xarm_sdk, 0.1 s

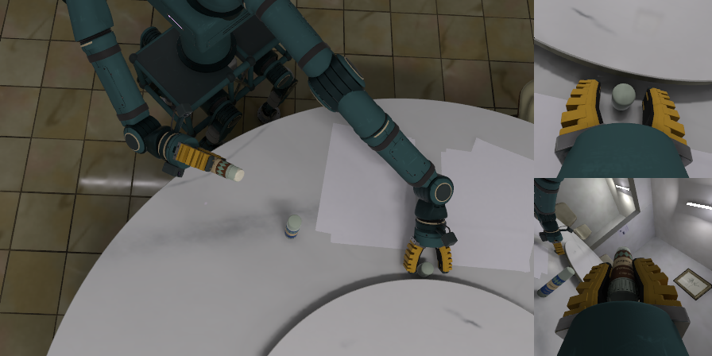R 390 487 252, -27 90 34, 49 -18 85, 25. L 143 955 29, 55 62 -55, 75 -66 0, 56. Camera 595 819 1277, -25 -22 -95, -73 68 3
right.set_servo_cartesian([390.2, 486.8, 252.5, 68.1, -23.4, -154.3])
right.set_gripper_position(240)
left.set_servo_cartesian([142.7, 954.9, 28.6, 180.0, -56.3, 48.7])
left.set_gripper_position(548)

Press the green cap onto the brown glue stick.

right.set_servo_cartesian([390.1, 486.7, 252.7, 68.1, -23.4, -154.3])
right.set_gripper_position(58)
left.set_servo_cartesian([143.9, 955.4, 27.2, 180.0, -56.4, 48.7])
left.set_gripper_position(536)
